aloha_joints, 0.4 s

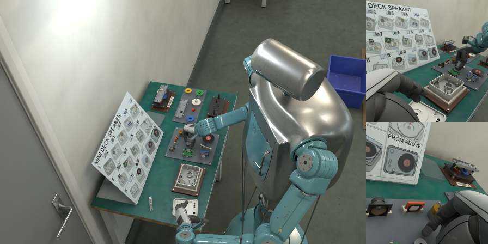R joints -18 11 -4 113 153 79 -90, 313 -350 828, 17 5 -98, 26 -97 0, 19, tips 15 22 124, 15 70 126, 7 43 74. L joints 35 22 -38 67 93 -80 -28, 390 78 927, -64 -38 -67, -51 86 0, 96, tips 15 12 123, 21 -106 124, 4 -106 125. Torso joints 428. Base. Camera 556 856 2367, -12 -65 -75, -97 25 -6
[0.609, 0.381, -0.661, 1.174, 1.627, -1.390, -0.497, 1.00, 0.015, 0.012, 0.123, 0.021, -0.106, 0.124, 0.004, -0.106, 0.125, -0.306, 0.194, -0.074, 1.966, 2.664, 1.375, -1.572, 0.20, 0.015, 0.022, 0.124, 0.015, 0.070, 0.126, 0.007, 0.043, 0.074, 0.428, 0.000, 0.000, 0.000]

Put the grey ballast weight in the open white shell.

[0.609, 0.381, -0.661, 1.174, 1.627, -1.390, -0.497, 1.00, 0.015, 0.012, 0.123, 0.021, -0.106, 0.124, 0.004, -0.106, 0.125, -0.305, 0.194, -0.074, 1.966, 2.664, 1.376, -1.573, 0.12, 0.015, 0.027, 0.124, 0.015, 0.064, 0.126, 0.007, 0.043, 0.074, 0.428, 0.000, 0.000, 0.000]
